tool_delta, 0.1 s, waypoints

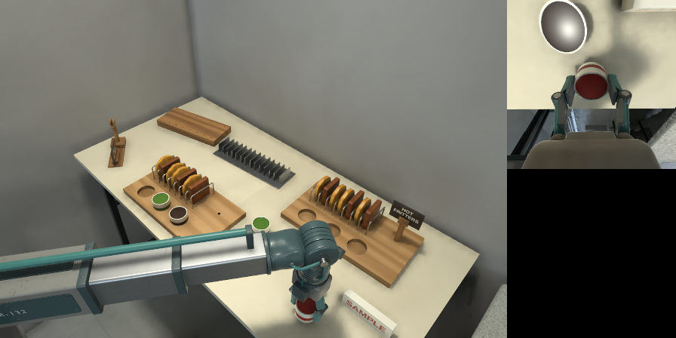R 124 810 458, 0 100 0, 72 0 -69, 51. Base. Camera 1636, 0 65 76, 100 0 0

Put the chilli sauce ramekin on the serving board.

R497447469500500500494 B500500500
